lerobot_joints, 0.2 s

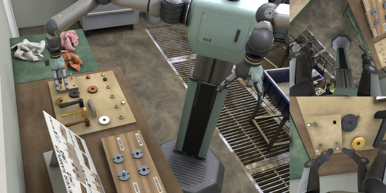R joints 89 99 -120 66 -60 16 22, 235 -766 95, 6 4 -100, 78 62 7, 22, tips 0 -21 145, 23 102 129, 0 18 147, -23 102 129. L joints 129 33 -96 125 -84 35 -88, 394 116 428, 0 0 -100, 0 -100 0, 126, tips 0 76 145, 23 -74 147, 0 -74 147, -23 -74 147. Torso joints 878. Base. Camera 1307 -10 1160, -71 -18 -68, -31 95 6
{"right_j1.pos": 89.3, "right_j2.pos": 99.4, "right_j3.pos": -119.6, "right_j4.pos": 66.1, "right_j5.pos": -60.0, "right_j6.pos": 15.5, "right_j7.pos": 21.5, "right_grip.pos": 17, "right_thumb_x.pos": 0.0, "right_thumb_y.pos": -20.8, "right_thumb_z.pos": 145.1, "right_index_x.pos": 23.0, "right_index_y.pos": 102.4, "right_index_z.pos": 129.3, "right_middle_x.pos": 0.0, "right_middle_y.pos": 18.5, "right_middle_z.pos": 146.5, "right_ring_x.pos": -23.0, "right_ring_y.pos": 102.4, "right_ring_z.pos": 129.2, "left_j1.pos": 128.7, "left_j2.pos": 33.2, "left_j3.pos": -96.3, "left_j4.pos": 125.0, "left_j5.pos": -83.6, "left_j6.pos": 35.1, "left_j7.pos": -88.0, "left_grip.pos": 100, "left_thumb_x.pos": 0.0, "left_thumb_y.pos": 75.7, "left_thumb_z.pos": 144.9, "left_index_x.pos": 23.0, "left_index_y.pos": -74.1, "left_index_z.pos": 146.5, "left_middle_x.pos": 0.0, "left_middle_y.pos": -74.1, "left_middle_z.pos": 146.5, "left_ring_x.pos": -23.0, "left_ring_y.pos": -74.1, "left_ring_z.pos": 146.5, "t1.pos": 878.2, "forward.pos": 0.0, "left.pos": 0.0, "turn_left.pos": 0.0}

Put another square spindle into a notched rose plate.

{"right_j1.pos": 87.8, "right_j2.pos": 96.7, "right_j3.pos": -122.8, "right_j4.pos": 64.4, "right_j5.pos": -56.9, "right_j6.pos": 17.6, "right_j7.pos": 22.5, "right_grip.pos": 17, "right_thumb_x.pos": 0.0, "right_thumb_y.pos": -20.6, "right_thumb_z.pos": 145.0, "right_index_x.pos": 23.0, "right_index_y.pos": 102.8, "right_index_z.pos": 129.6, "right_middle_x.pos": 0.0, "right_middle_y.pos": 18.6, "right_middle_z.pos": 146.5, "right_ring_x.pos": -23.0, "right_ring_y.pos": 102.9, "right_ring_z.pos": 129.5, "left_j1.pos": 128.7, "left_j2.pos": 33.2, "left_j3.pos": -96.4, "left_j4.pos": 124.9, "left_j5.pos": -83.6, "left_j6.pos": 35.0, "left_j7.pos": -88.1, "left_grip.pos": 100, "left_thumb_x.pos": 0.0, "left_thumb_y.pos": 75.7, "left_thumb_z.pos": 144.9, "left_index_x.pos": 23.0, "left_index_y.pos": -74.1, "left_index_z.pos": 146.5, "left_middle_x.pos": 0.0, "left_middle_y.pos": -74.1, "left_middle_z.pos": 146.5, "left_ring_x.pos": -23.0, "left_ring_y.pos": -74.1, "left_ring_z.pos": 146.5, "t1.pos": 878.2, "forward.pos": -0.1, "left.pos": 0.0, "turn_left.pos": 0.0}
